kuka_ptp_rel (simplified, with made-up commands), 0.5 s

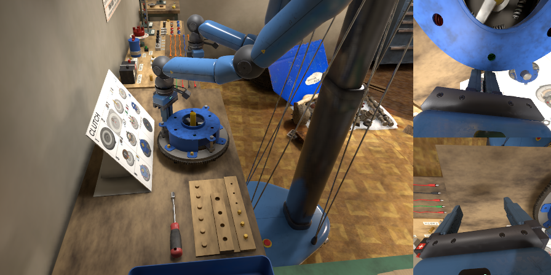R joints 22 -2 108 0 -106 -34, 395 -343 165, 0 0 -100, -20 98 0, 94. L joints -32 31 51 0 -82 -4, 532 -65 106, 0 -1 -100, 58 81 -1, 12. Torso joints 836. Base. Camera 476 855 742, -9 -78 -63, -99 10 1

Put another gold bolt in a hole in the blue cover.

L: PTP_REL {A1 -0.04, A2 0.74, A3 -3.44, A4 0.00, A5 2.69, A6 0.02}
L: GRIP(0.0)
